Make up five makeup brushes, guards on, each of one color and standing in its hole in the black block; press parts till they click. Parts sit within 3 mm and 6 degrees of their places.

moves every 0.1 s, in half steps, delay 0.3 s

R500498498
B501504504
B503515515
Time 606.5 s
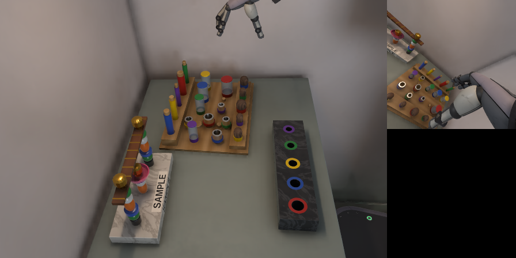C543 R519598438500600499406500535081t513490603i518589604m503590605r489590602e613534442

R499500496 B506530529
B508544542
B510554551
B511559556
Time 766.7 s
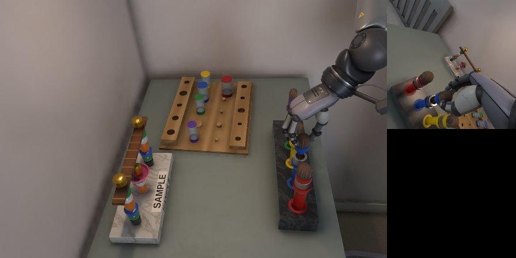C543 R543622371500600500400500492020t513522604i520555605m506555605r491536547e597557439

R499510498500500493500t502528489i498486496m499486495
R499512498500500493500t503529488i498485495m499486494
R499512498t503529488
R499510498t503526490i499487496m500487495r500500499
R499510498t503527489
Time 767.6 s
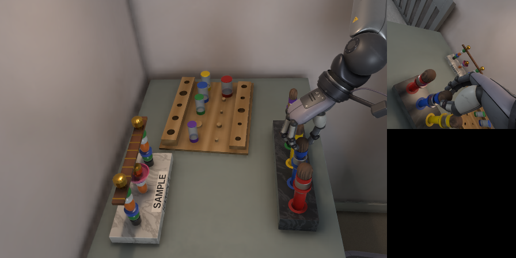C543 R543625371503600500400503492018t512524604i521554605m506555605r491536547e596558438

R502522499
R500522500
R503526500500500497500
R503528500
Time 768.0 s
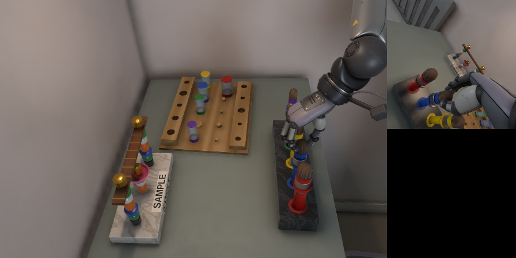C543 R543627371503600500400503492018t512523604i520554605m506555605r491536547e595558438

hold
R500522500
hold
hold
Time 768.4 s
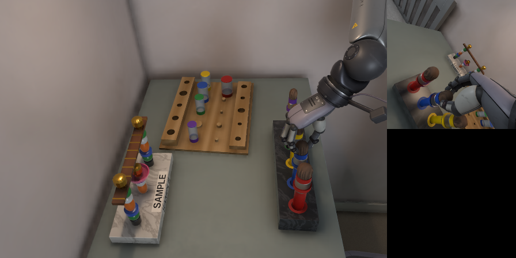C543 R543628371503600500400503492018t512523604i520554605m506554605r491536547e595559438

R502512499
R502508499t503523492i499489497m499489496
R500504497t501508498i500496499m500496499
R500500497t500499500i500501500m500501500
Rt500498500i499502500m500502500
R500500497500500500500t500498500i499504500m500504500
Rt500497500i500504500m500504500
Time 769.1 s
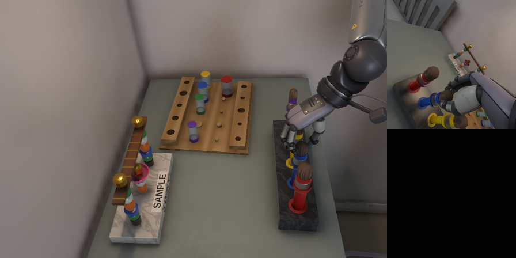C543 R543628371503600500400503492019t512523604i521554605m505554605r491536547e594559438

R500500497t500493500i500508500m500508500r500499504
Rt500494500i500506500m500506500r501498505
R499498498t501497500r501498506
R500484500r500499505
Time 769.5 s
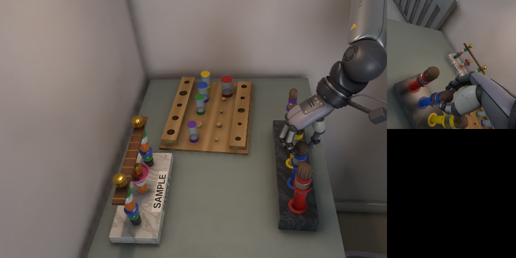C543 R543629371503600500400503492026t512520604i520558605m505558605r491536547e594558438

R498468507t501497500i500504500m500503500
R492452523500502500500t500495500i500505500m500505500r500500502
R486444548500504500500e545506534
R473452582501508502500e556524548
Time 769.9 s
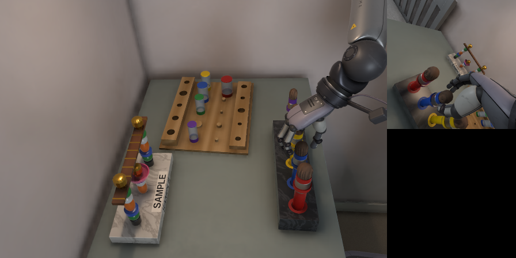C543 R543628371503600500400503492037t512515604i520564605m505564605r492534552e595558438

R465470611501510502500e563540558
R461492629501510502500e560554558
R458508635501510502500
R458520638501512502500
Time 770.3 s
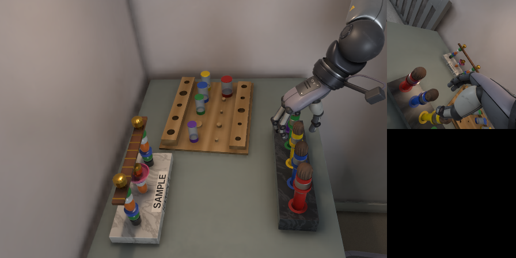C543 R541620377503600499400503494046t512510604i520568605m506569605r492533555e601559443

R458528638501512502500
R458530638501512502500
R458532638501512502500
R458532635501512502500
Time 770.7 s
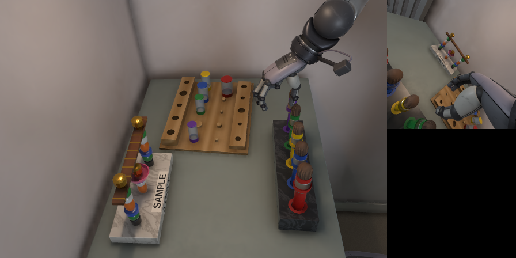C543 R534620399502600499400502499046t512510604i520568605m506569605r492533555e611567452

R458534635501512502500
R458534635503512500500e506534511
R458536635503512500500e495528506
R458540635501510502500
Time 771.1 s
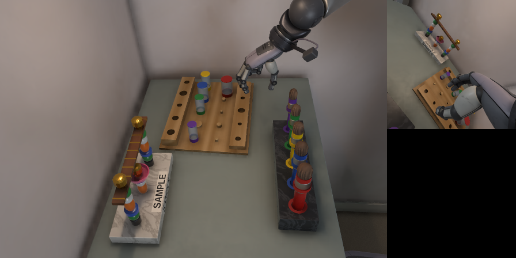C543 R527625421502600499400502506046t512510604i520569605m506569605r492533555e616574456

R460544634501510502500
R461548629502510503500
R463552622502510503500
R469556603502510503500
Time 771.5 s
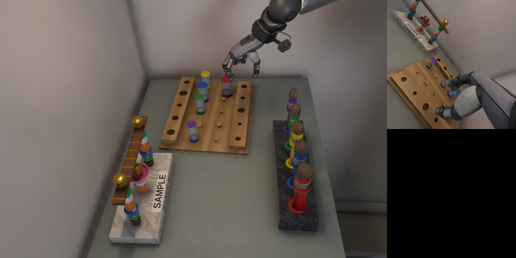C543 R520631443502600499401502512046t512510604i520569605m506569605r492533555e616579457

R475556581501508502500
R483552555
R490542530
R495526514
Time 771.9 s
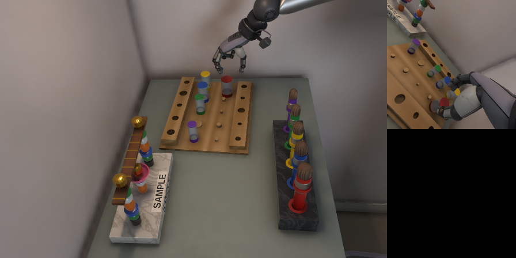C543 R514640463501600499402501517046t512510604i520569605m506569605r492533555e610581456

R500512503
hold
hold
hold
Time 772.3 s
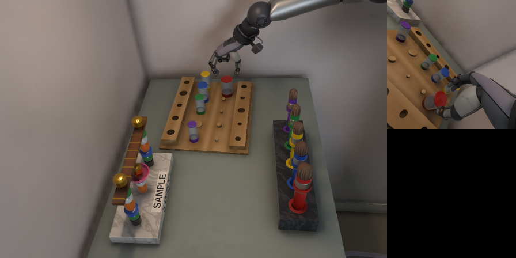C543 R512647471500600499402500520046t512510604i520569605m506569605r492533555e606584455

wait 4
R502496499
hold
hold
hold
R500508497
R500518497501500502500
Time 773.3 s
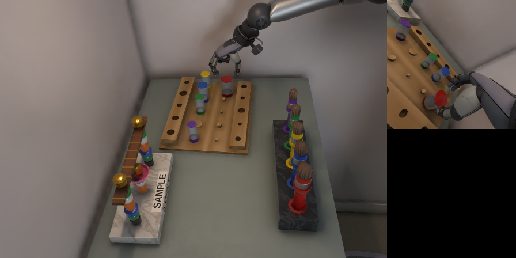C543 R512648471500600500402500520046t512510604i520569605m506569605r492533555e606584455

R500530497
R500534497t500505500i500496500m500496500
R500528497t500506500i500495500m500490500
R503518498t500506500i500495500m500493500
Rt500505500i500495500m500496500
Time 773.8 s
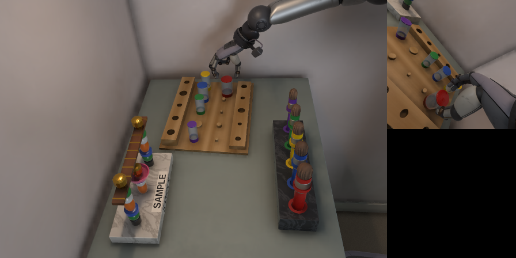C543 R512650471500600500402500520046t512510604i520569605m506569605r492533555e605585455

Rt500504500i500496500m500497500
R502500499t500499500i500501500m500500501
Rt500503500i500499500m500498500
Rt501508499i500497500m500496499r500500498
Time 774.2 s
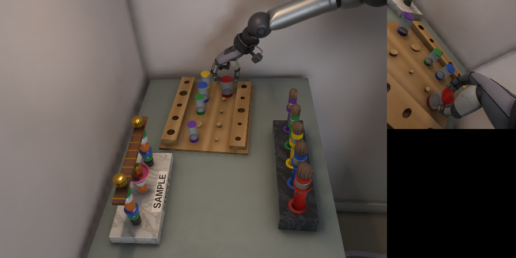C543 R512654471499600500402499519034t513516604i520563605m505562605r492533555e605586455

R500498497t501511498i500495499m500495498
R502486496r500500497
R503468490t500511498i499495499m499492498
R506442478r500500498e522484506
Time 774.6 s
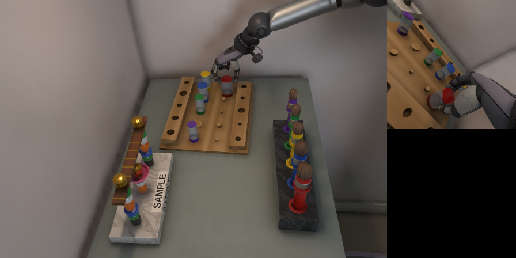C543 R512654471500600500402500520031t513517605i520561605m506561605r492533554e605586455

R510422460500496500500r500500498
R517410435502494499500m500493498r500500498
R521408415502490499500
R527414395500488500500r500501498
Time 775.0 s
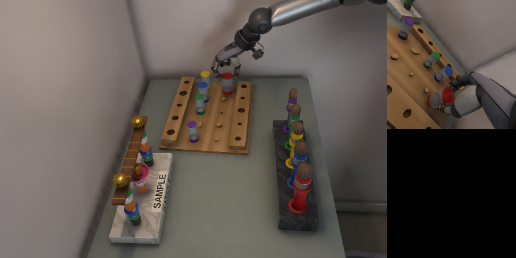C543 R512649469500600500402500519030t513518604i520560605m505560605r492533551e606585455

R530420386500488500500
R532430379500488500500e527484503
R532436375500488500500
R534442371500486500500r500501499
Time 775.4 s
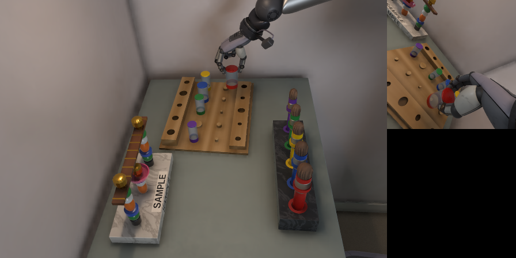C543 R515637458500600501401500515030t513518605i520560605m505560605r492534549e612580456

R533444369499486498500
R534448368499486498500
R534452368499486498500
R534454368500486500500
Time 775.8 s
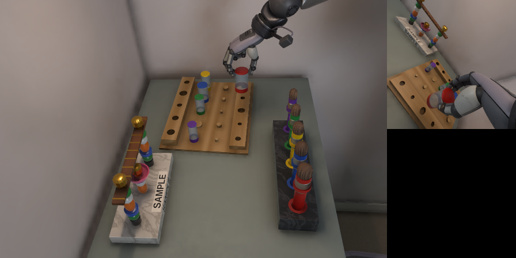C543 R521625436499600501400499507030t513518605i520560605m505560605r492535548e616577456

R535456365500486500500e477460479
R535458365500486500500
R535460365499486498500
R535462365499486498500
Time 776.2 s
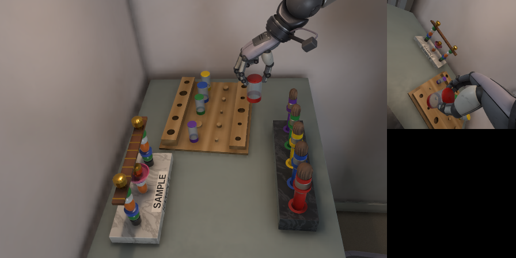C543 R526617415500600501400500500030t513518605i520560605m505560605r492535548e615571454

R536464364500484500500
R535466362500484500500e458446447
R535470362500484500500
R535478365499486498500t499511497r500501499
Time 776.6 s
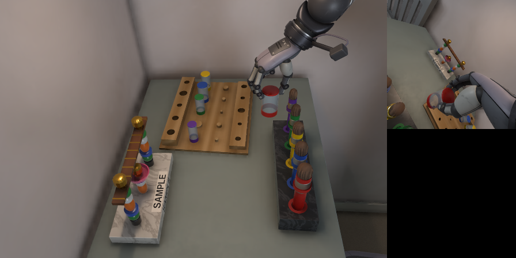C543 R532611393500600501400500492030t513518605i520560605m505560605r492535548e609563449

R534486371499488498500
R530498386500488500500
R524508405498490501500e461474444
R517518433498492501500
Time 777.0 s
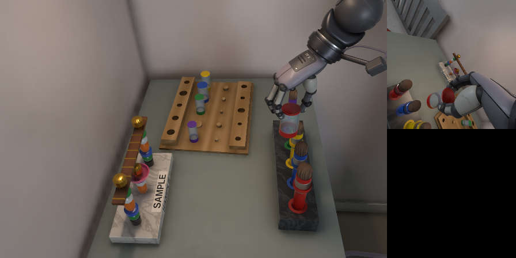C543 R537606372500600501401500484030t512518604i520560605m505560605r492536547e602554440

R510524460
R506520481
hold
hold
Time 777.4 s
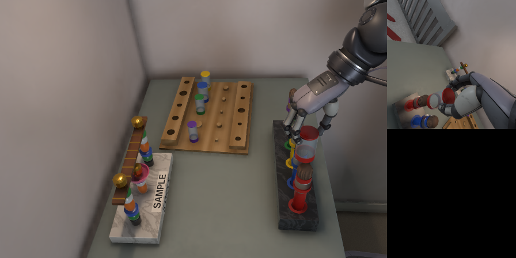C543 R541608357500600501402500479030t512517604i519560605m505560605r492536547e596548430

hold
hold
hold
hold
R499500498
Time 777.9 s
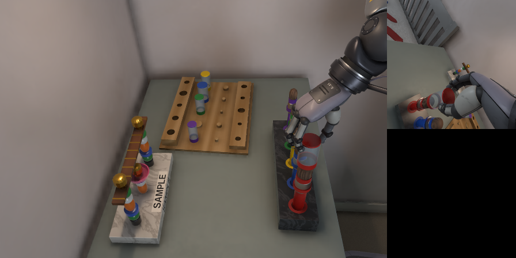C543 R541610356500600500402500478030t511517604i519560605m505560605r492536547e595548428

Rt501511499
hold
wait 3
R500500497502500499500t502518496i500493499m500490497
R501504494504500499500t502520494i499492498m500489496
